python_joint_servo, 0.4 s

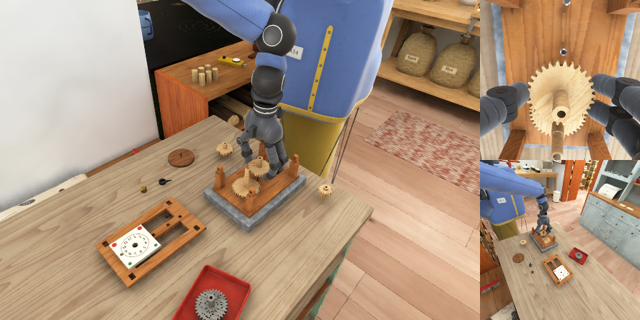R joints 119 17 -109 119 -68 19 117, 599 40 104, 0 0 -100, 26 97 0, 59, tips 0 -41 176, 15 40 178, -15 40 178. Torso joints 563. Base. Camera 1211 290 687, -67 -34 -65, -48 87 4
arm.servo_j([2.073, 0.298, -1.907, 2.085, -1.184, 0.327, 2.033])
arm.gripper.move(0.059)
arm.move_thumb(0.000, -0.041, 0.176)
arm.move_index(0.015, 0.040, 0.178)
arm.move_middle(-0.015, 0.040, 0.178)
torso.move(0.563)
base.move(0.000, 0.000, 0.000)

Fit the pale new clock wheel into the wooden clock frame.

arm.servo_j([2.033, 0.290, -1.931, 2.090, -1.168, 0.272, 2.039])
arm.gripper.move(0.044)
arm.move_thumb(0.000, -0.033, 0.175)
arm.move_index(0.015, 0.034, 0.177)
arm.move_middle(-0.015, 0.033, 0.177)
